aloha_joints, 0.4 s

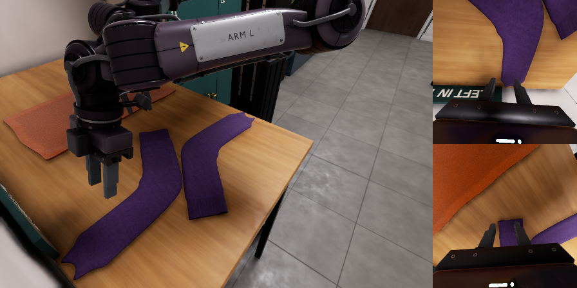R joints 5 3 -45 92 38 -101 123, 370 -30 888, -8 -6 -99, -90 44 5, 40. L joints 22 19 -34 80 -39 -70 -103, 554 148 889, 33 10 -94, -14 99 5, 40. Torso joints 890. Base. Camera 591 471 1227, -53 -51 -68, -71 71 2
[0.383, 0.334, -0.586, 1.389, -0.684, -1.217, -1.790, 0.36, 0.081, 0.061, -0.788, 1.607, 0.659, -1.761, 2.146, 0.37, 0.890, 0.000, 0.000, 0.000]

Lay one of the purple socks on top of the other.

[0.382, 0.334, -0.586, 1.389, -0.685, -1.217, -1.791, 0.36, 0.082, 0.060, -0.789, 1.607, 0.659, -1.761, 2.147, 0.37, 0.890, 0.006, 0.000, -0.002]
